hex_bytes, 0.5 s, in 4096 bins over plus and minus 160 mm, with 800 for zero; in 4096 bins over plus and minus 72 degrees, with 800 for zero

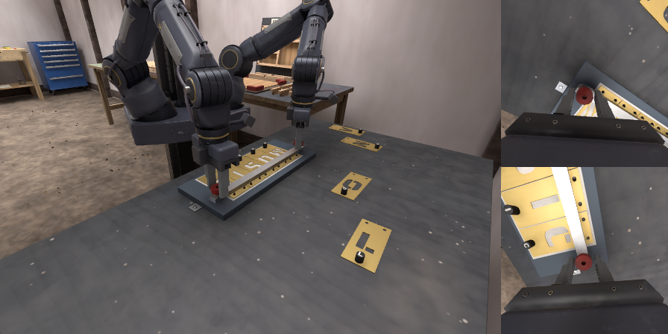R -74 320 484, 1 100 0, 65 0 -76, 38. L 157 323 753, 0 100 0, -20 0 -98, 38. Base. Camera 372, 0 48 88, 100 0 0

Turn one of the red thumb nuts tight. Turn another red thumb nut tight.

7FE8038088067FE155A6E8028007FD8037FC154A79800800800
